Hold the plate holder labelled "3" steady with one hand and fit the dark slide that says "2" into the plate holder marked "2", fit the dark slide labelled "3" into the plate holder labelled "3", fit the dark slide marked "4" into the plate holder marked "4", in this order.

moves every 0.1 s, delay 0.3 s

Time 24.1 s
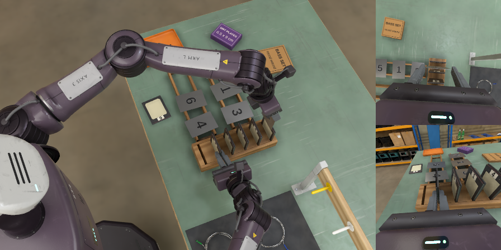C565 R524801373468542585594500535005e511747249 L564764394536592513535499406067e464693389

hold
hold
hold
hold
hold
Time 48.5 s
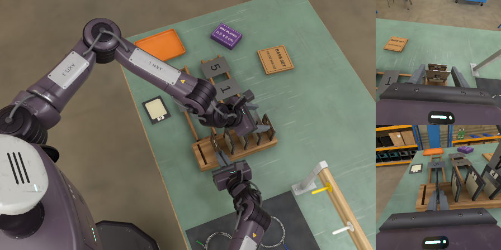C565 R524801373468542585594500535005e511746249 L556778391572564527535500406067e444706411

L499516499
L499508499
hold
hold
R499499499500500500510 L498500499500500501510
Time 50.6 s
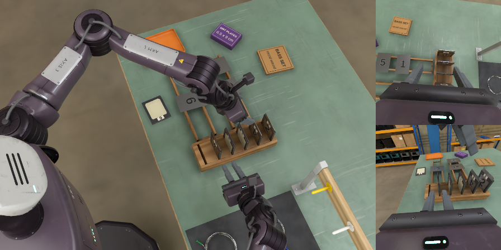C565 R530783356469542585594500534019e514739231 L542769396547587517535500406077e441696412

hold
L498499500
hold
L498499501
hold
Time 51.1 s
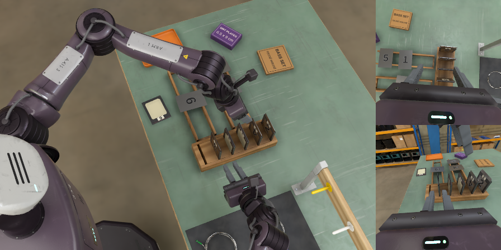C565 R530782356469542585594500535019e514739231 L541769396543589516535500406077e442696411

hold
hold
hold
hold
hold
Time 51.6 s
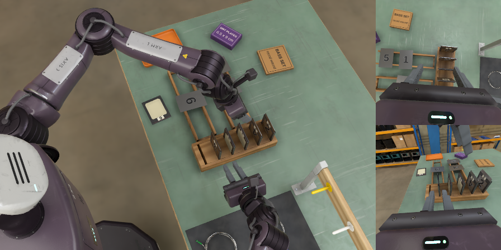C565 R530782356469542585594500535019e514739231 L540768397543589516535500406077e442696412

hold
hold
hold
hold
hold
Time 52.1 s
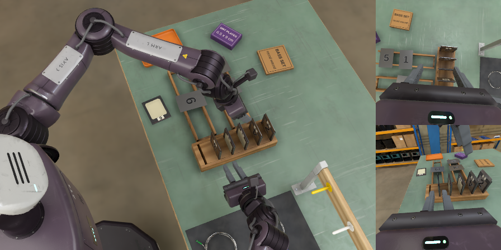C565 R530782356469542585594500535019e514739231 L540768397543589516535500406077e442696412

done
